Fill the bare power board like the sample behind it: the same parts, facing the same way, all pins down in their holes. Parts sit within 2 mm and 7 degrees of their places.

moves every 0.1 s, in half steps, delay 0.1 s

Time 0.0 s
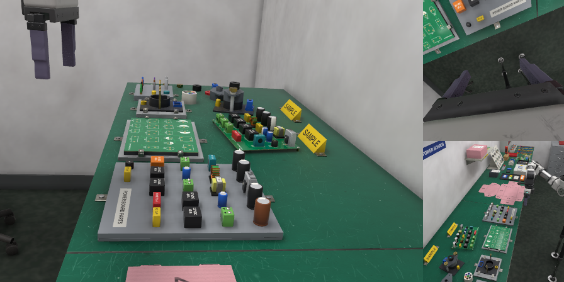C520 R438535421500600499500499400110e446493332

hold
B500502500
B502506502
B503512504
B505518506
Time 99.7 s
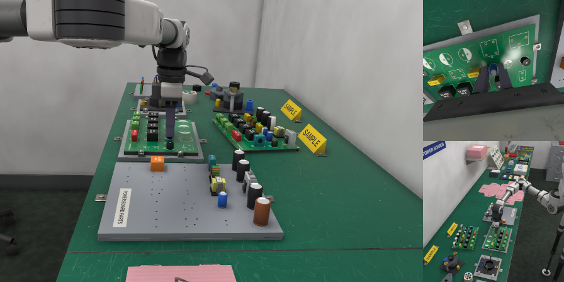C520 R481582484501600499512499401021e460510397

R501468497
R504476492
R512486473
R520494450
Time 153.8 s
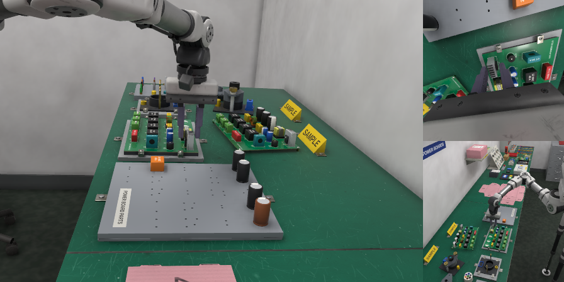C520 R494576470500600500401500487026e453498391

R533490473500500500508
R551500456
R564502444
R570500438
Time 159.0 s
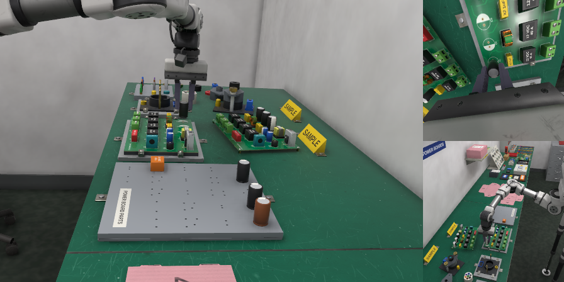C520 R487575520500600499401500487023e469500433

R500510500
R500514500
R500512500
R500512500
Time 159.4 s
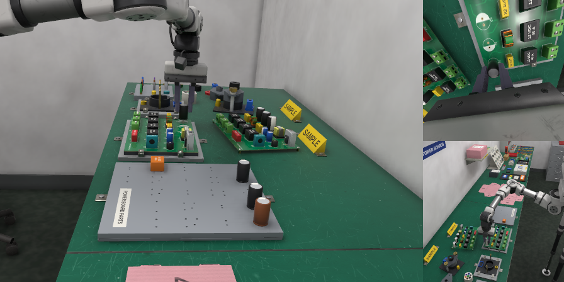C520 R487577520500600499401500487023e470501433

R500512500
hold
hold
hold
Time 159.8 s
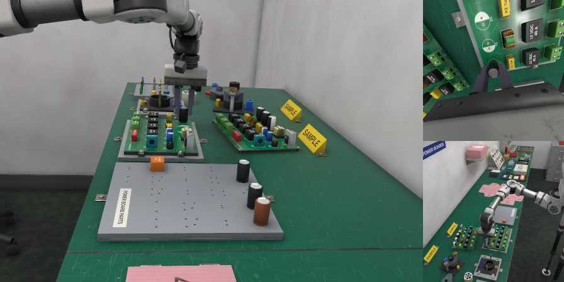C520 R487579520500600499401500487023e470502433

R500502500500498500510
R500502500500498500507
hold
hold
hold
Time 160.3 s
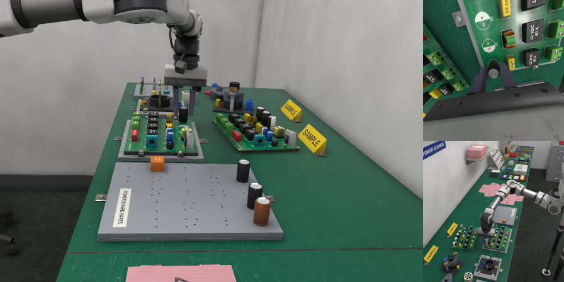C520 R487579520500600499401500486030e470502433

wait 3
R500484500
R502468499
R503462495
R506468486
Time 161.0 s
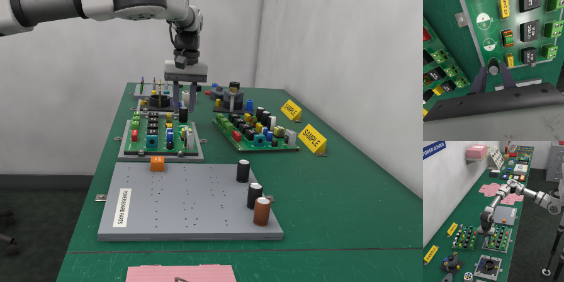C520 R487575520500600499401500486030e470501433

R515482462
R529494434500502500503
R541500405
R547500386
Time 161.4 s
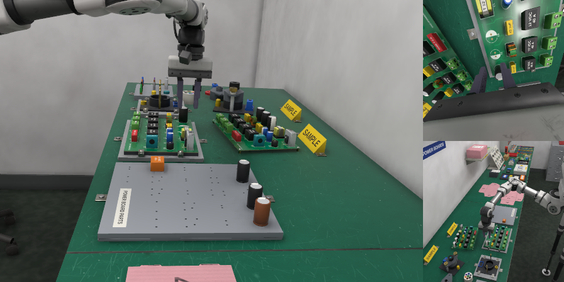C520 R491572510500600499401500487030e468499426

R551500377
R551500377
R551500377
R551500377500500500500
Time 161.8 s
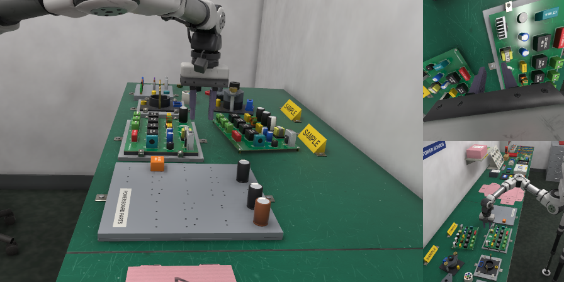C520 R501572486500600499401500487033e463498408

R553500376
R553500376
R551500377
R549502379
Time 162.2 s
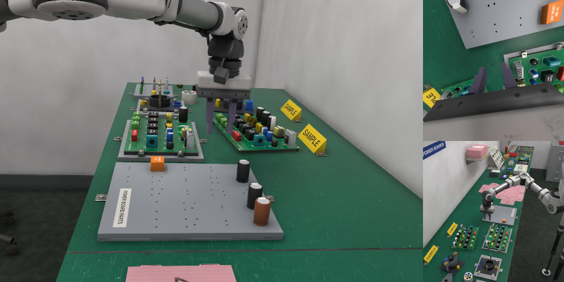C520 R511572460500600500401500487033e455500393

R549506385
R544510396
R532514423
R520516452
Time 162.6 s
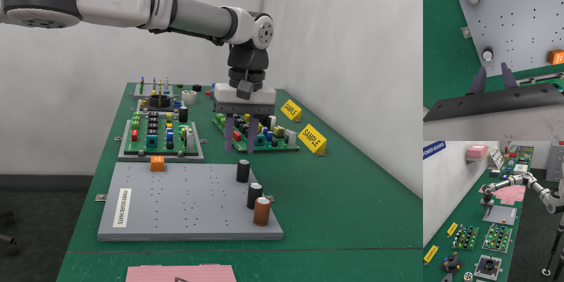C520 R521573438500600500401500487033e449502384

R510512478
hold
hold
hold
hold
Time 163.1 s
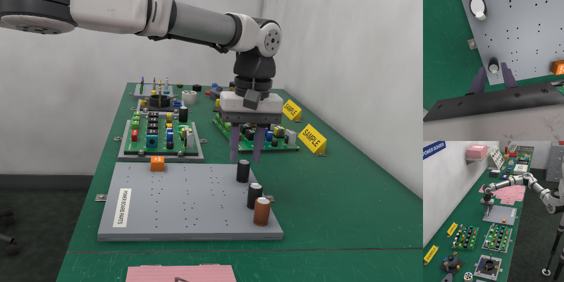C520 R523575433500600500401500487033e448504383

R500514500
R500526500
R498530501500502500500
R499520503
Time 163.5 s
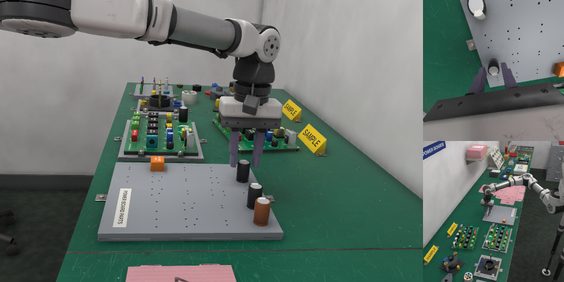C520 R523578433500600499401500487033e449505383

R500510500
hold
hold
R500500500500500500466
hold
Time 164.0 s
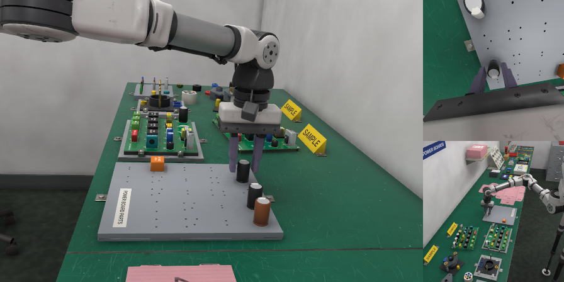C520 R523580433500600499401500488033e449506383

hold
hold
hold
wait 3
R497484505
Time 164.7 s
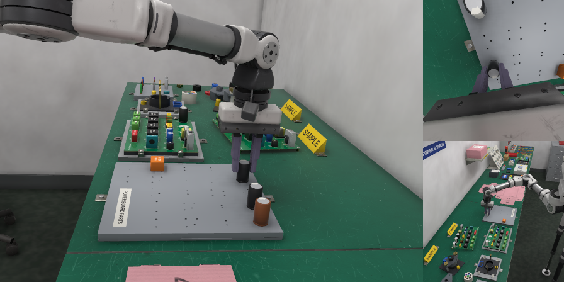C520 R523580433500600499401500488023e449506383

R494466513
R486444534
R474434557
R464446583
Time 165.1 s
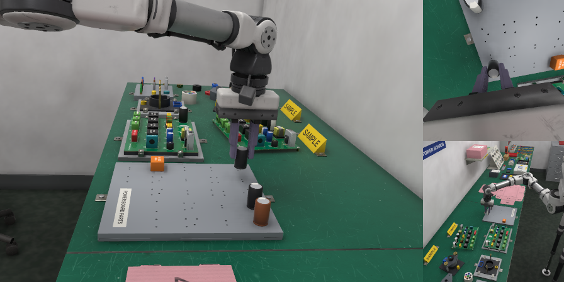C520 R521572438500600500401500488023e449503383

R454470599
R450490606
R451498608
R451500608
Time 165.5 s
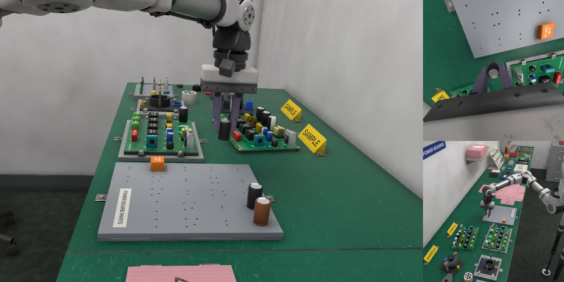C520 R511567458500600499401500488023e452497389

R451500608
R451500608
R451500608
R451502608
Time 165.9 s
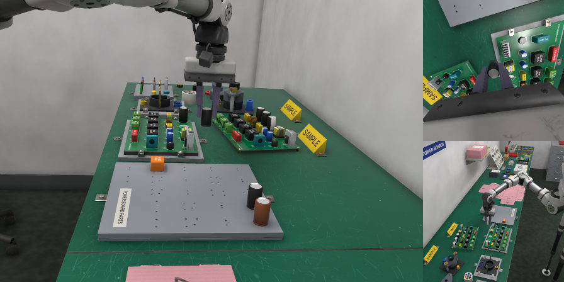C520 R501567480500600499401500488023e458496400

R452506606
R455522601
R458536591
R469540567
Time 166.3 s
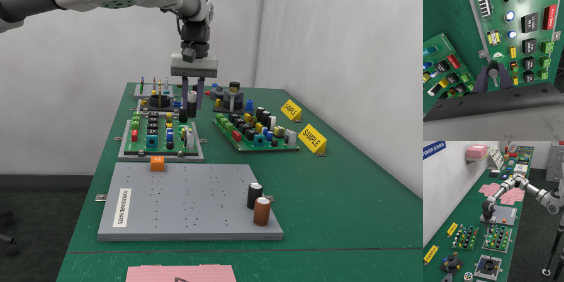C520 R492569501500600499401500488023e464496414

R480532542
R492518520
hold
hold
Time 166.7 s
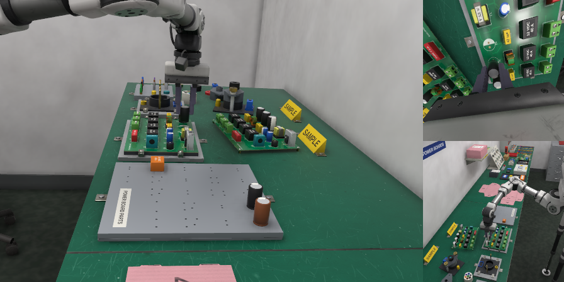C520 R488575509500600499401500488023e467499423

hold
R500504500
R500510500
R500514500
R500514500
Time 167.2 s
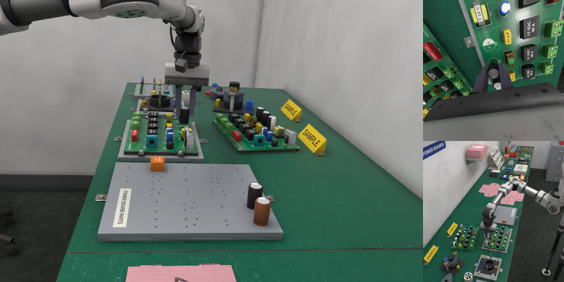C520 R488576509500600499401500488023e468500423

R500512500
R500510500
R500506500
hold
